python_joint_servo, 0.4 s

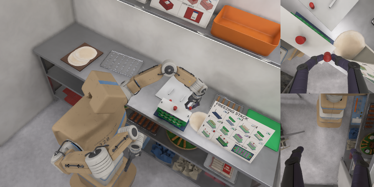R joints 137 -1 -103 106 -62 40 113, 284 -34 242, 0 0 -100, 0 100 0, 126, tips 0 -74 146, 0 74 147. L joints -40 145 3 74 -45 50 -21, 419 534 195, 0 0 -100, 77 64 0, 14, tips 0 16 144, 0 -15 145. Torso joints 530. Base. Camera 466 -457 1414, -27 57 -78, 85 52 9
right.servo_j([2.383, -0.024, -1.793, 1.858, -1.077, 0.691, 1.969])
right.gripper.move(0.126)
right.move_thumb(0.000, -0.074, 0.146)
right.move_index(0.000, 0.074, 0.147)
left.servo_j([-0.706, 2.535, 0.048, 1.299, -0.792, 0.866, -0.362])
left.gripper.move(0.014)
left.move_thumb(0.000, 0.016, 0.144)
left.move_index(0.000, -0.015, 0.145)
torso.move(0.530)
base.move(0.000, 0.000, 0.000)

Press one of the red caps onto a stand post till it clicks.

right.servo_j([2.382, -0.024, -1.791, 1.861, -1.076, 0.689, 1.973])
left.servo_j([-0.773, 2.531, 0.192, 1.288, -0.886, 0.815, -0.355])
left.gripper.move(0.000)
left.move_thumb(0.000, -0.004, 0.135)
left.move_index(0.000, 0.015, 0.129)
